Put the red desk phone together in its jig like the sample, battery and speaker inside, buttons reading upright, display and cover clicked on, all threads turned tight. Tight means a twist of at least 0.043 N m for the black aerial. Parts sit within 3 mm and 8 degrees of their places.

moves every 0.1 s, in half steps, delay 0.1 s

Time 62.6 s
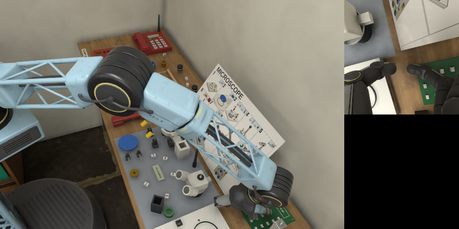C547 R564731357484595528599514510020t500477658i530625657m500521660r470627655e480604364

hold
Rr500498501
hold
Rr500496503
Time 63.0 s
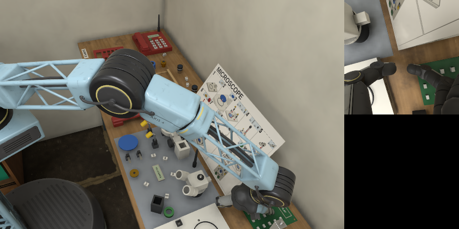C547 R565731357484595528599513510020t500477658i530625657m500521660r470627654e480605364

R500488500499500502500t500497500m500503500r500495504
R498464501t500495500m500505500r500492507
R499436502501504502500r500496504
R502410501499510502500r500501500
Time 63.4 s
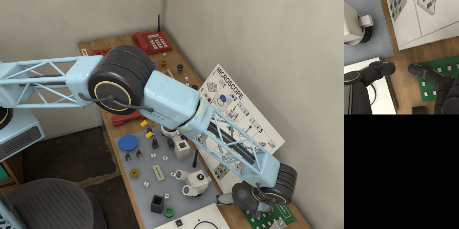C547 R565724357484595528599514509028t500474658i530625657m500525660r470621659e479600365

R505394497498518499500r500503498
R507388498498526499500
R507390496498530499500r500501499
R509390498496532499500
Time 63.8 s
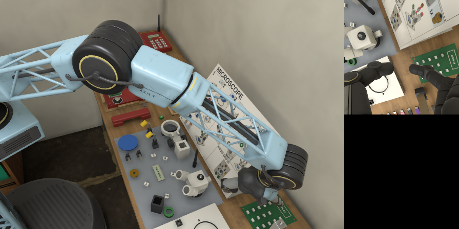C547 R567702357490595529599513491030t500473658i530625657m500526660r470624657e473586367

R510392501496536499500
R513398498494544498500
R518418495494554498500
R520446496492564500500
